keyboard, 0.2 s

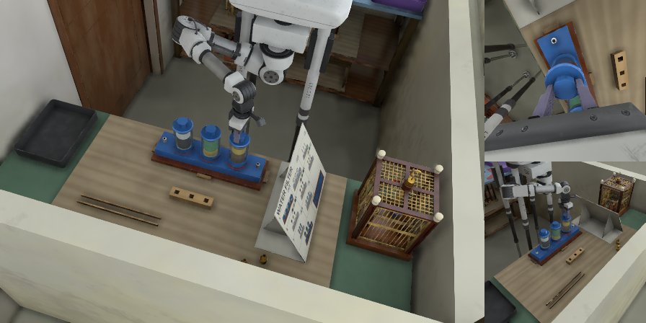R 74 1214 1028, 0 100 0, -43 0 -90, 41. Base. Camera 1446, 5 80 60, 100 -7 0

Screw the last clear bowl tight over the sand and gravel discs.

> d1 e24 x5
